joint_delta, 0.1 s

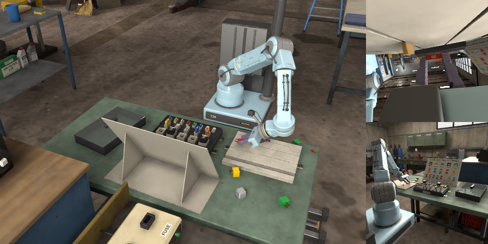R joints -54 47 -21 97 -53 88 -66, 476 195 47, 0 -80 -59, 100 0 -1, 28. Torso joints 488. Base. Camera 1688 454 941, -76 -34 -56, -41 91 -1

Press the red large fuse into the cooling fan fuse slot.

R537435518535536439497472 B500500500
